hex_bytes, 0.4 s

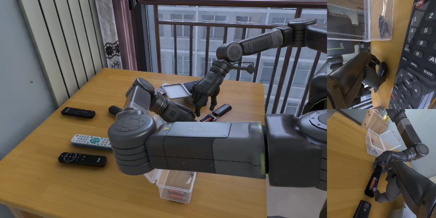R 120 526 719, -14 98 -14, -70 -20 -69, 41, tips 15 9 117, 15 86 118, 7 43 74, -10 40 66, -21 39 59. L 63 562 665, 49 76 43, -66 0 75, 14, tips 14 -31 122, 14 -75 123, 6 -45 63, -10 -43 56, -22 -42 51. Base. Camera 573, -3 58 82, 100 5 0

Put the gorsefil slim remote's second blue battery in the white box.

7FF7CB7FA84184D44DCC38148B778881473E790800800800800800800800800800800800800800800800FFF800800800800800800800800800800800800800800800800800800
